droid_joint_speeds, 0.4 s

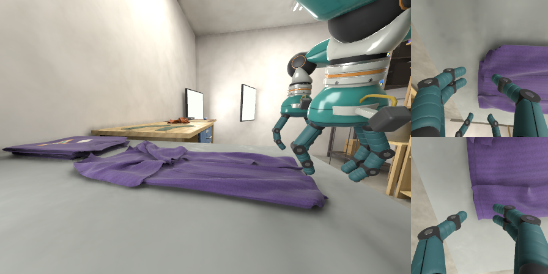R joints 88 110 -73 104 108 -77 -29, 414 -479 69, -5 6 -100, 72 69 1, 46, tips 0 -31 145, 12 32 147, -12 32 146. L joints 148 -14 -93 63 -69 59 149, 281 -358 67, 12 -24 -96, 72 69 -8, 46, tips 0 31 145, 12 -32 146, -12 -32 146. Torso joints 387. Base. Head -28 10. Camera 178 -44 168, 87 -46 -17, -47 -88 0

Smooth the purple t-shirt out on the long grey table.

[-0.13, 0.07, -0.09, 0.13, -0.14, 0.30, -0.08, 0.62, 0.000, -0.026, 0.005, 0.000, 0.017, 0.005, 0.000, 0.017, 0.007, -0.02, -0.15, -0.10, -0.11, -0.03, 0.04, 0.03, 0.62, 0.000, 0.021, 0.005, 0.000, -0.013, 0.002, 0.000, -0.013, 0.002, 0.000, 0.000, 0.000, 0.000, 0.00, 0.00]
